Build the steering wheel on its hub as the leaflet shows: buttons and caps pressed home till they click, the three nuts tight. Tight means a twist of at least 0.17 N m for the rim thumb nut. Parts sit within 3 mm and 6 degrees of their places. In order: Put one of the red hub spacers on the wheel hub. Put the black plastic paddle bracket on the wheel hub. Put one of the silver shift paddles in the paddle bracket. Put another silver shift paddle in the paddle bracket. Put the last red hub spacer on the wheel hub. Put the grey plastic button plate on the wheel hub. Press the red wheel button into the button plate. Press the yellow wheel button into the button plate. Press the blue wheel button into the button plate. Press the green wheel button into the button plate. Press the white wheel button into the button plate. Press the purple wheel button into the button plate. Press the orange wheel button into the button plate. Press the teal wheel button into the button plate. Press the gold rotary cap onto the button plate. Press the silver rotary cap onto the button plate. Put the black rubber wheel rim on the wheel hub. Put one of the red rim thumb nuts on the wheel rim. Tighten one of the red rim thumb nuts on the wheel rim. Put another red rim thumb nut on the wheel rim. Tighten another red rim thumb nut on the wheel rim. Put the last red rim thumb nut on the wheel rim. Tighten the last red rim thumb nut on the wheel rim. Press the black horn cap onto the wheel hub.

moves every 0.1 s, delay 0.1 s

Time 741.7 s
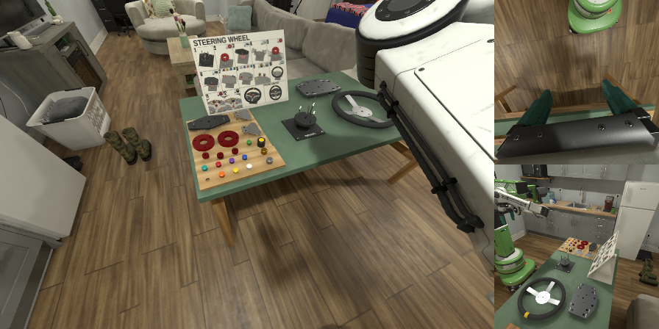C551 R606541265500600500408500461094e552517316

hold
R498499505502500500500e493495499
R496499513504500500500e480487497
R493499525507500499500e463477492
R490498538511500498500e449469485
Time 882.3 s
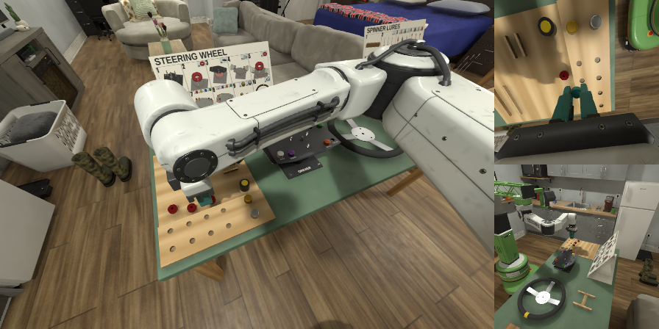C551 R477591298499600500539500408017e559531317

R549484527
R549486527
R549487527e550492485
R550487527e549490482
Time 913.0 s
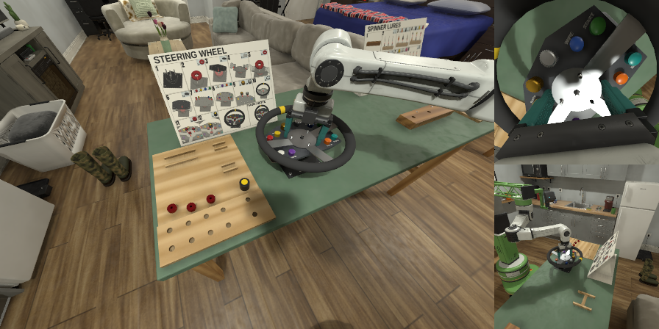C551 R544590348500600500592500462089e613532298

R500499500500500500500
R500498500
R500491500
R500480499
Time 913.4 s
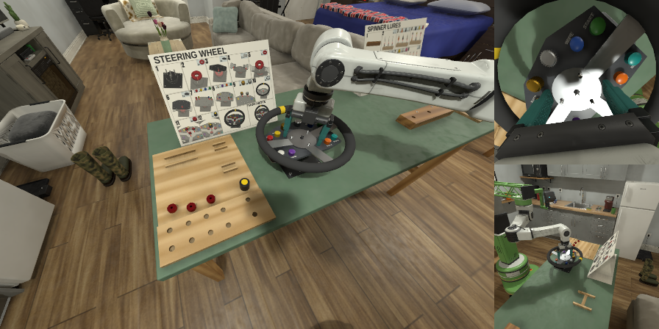C551 R544589348500600500592500462094e614532297

R498466498500498500500
R493460495500495500460
R476472485500491500460e488481508
R459490475500489500460e481490513
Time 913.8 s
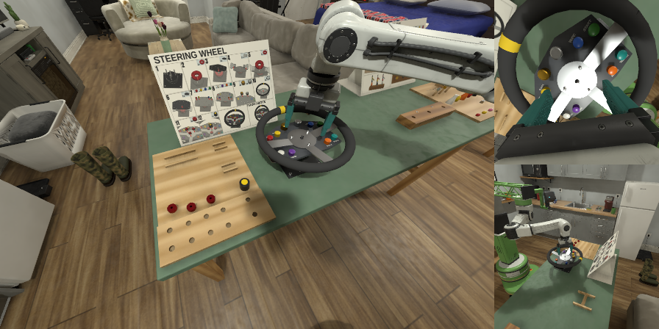C551 R543577347500600500594500465094e613526298

R451500469500488500500e476496516
R450502469500488500500
R450504469499488500460
R450506469499487500460
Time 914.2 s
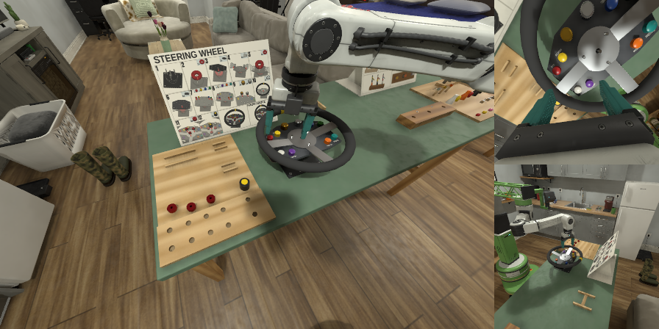C551 R524575336500600501598500481079e604523304

R451509469500487501467e463502517
R452513470500487501500
R453518471500487500500
R454523472500488500500
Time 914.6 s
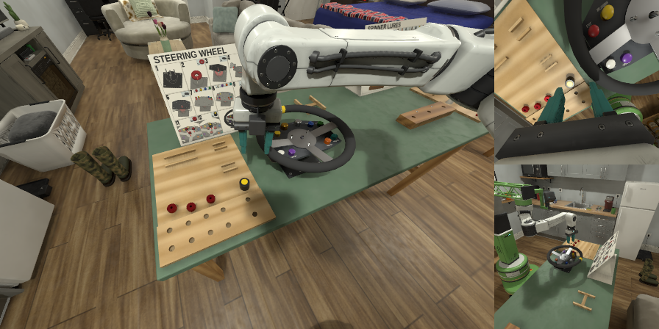C551 R503579323500600500600500499043e588524311

R455525472500488501500
R457526473500488501500
R460527475500488500500e460512506
R465526478500489500500
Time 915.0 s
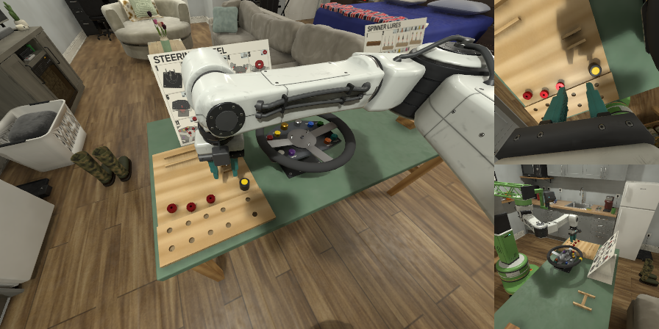C551 R487588313500600500599500515037e570532316

R478522486500492501500
R490517494500495501500
R498511498
R499505499500499500500
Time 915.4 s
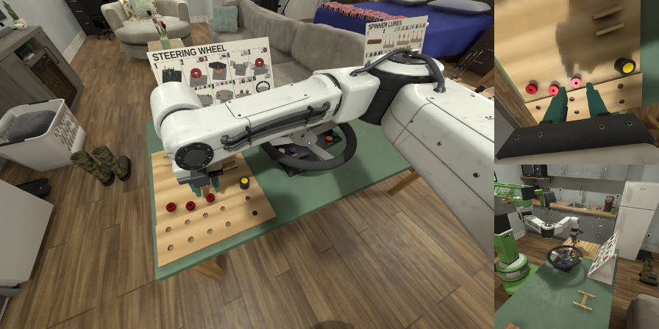C551 R474597305500600500596500529037e559535317

hold
hold
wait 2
R501505500
R501511500
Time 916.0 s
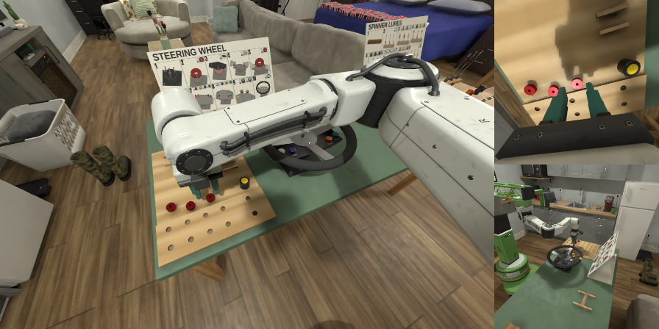C551 R474599305500600500595500530037e559536317

R501515500
R501516500
R501515500
R500512500
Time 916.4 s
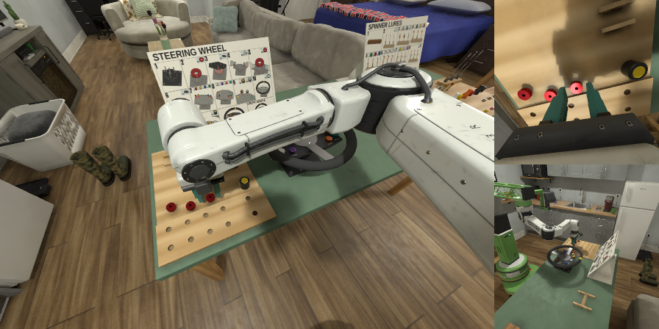C551 R474604305500600500595500530037e559539317

R500506500
hold
hold
R500500500500500500476
hold
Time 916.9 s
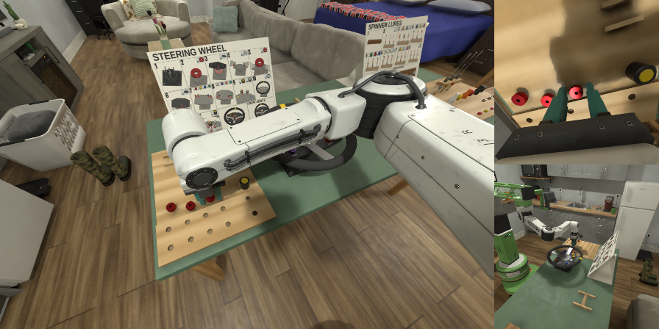C551 R474608305500600500595500530037e559541316

hold
hold
hold
hold
hold
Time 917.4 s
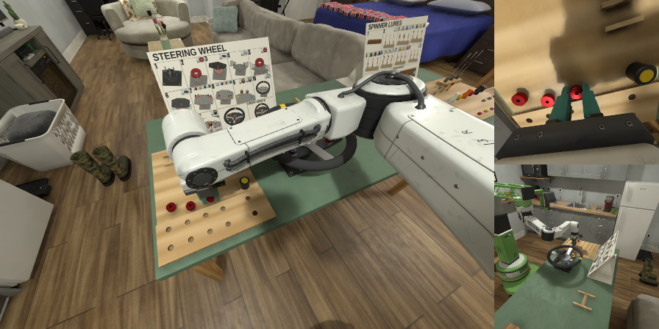C551 R474608305500600500595500530023e559541316

hold
R500498500
R500490500
R501481501500499500500
R506469504500495500500
R513462509500491500500e514475501
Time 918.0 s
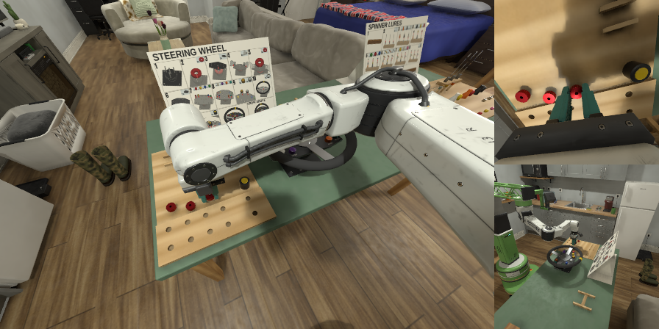C551 R475604305500600500595500531023e560539317

R524461516500489500500e526472500
R533466523500488500500e535477498
R538468527500488500500
R539467528500487500500
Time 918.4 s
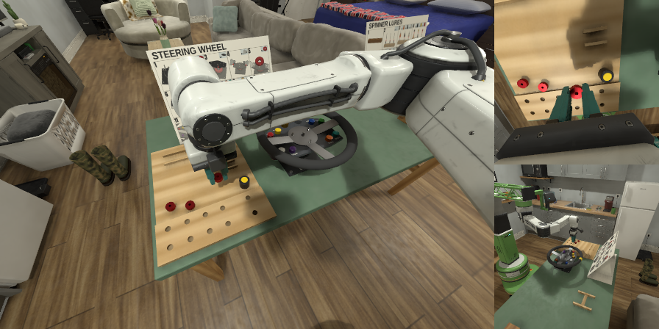C551 R484588312500600500590500544023e570528316

R540472528500487499500
R541473529500487499500e534484489
R542478529499487500500e536489487
R544483531500487500500e535494486
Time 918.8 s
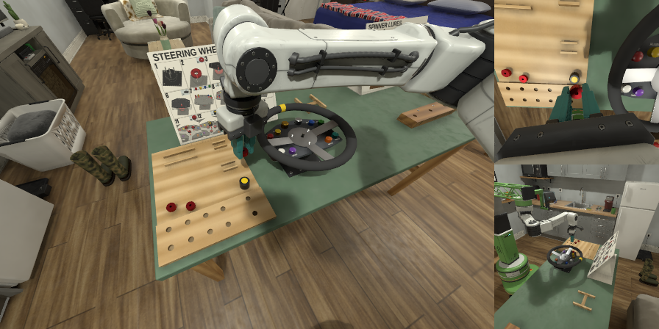C551 R500576323500600500580500561023e586523312

R545490532500487500500e532499486
R545495532500487499500e529500486
R546499532500487499500e527504486
R544502531500488500500e522506488
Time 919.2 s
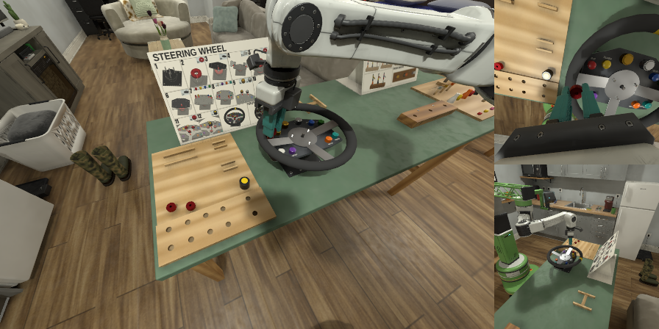C551 R519571337500600500567500575023e599522306

R536510526500490500500e518510490
R526518518501493500500e512511493
R514519510501496500500
R505516504
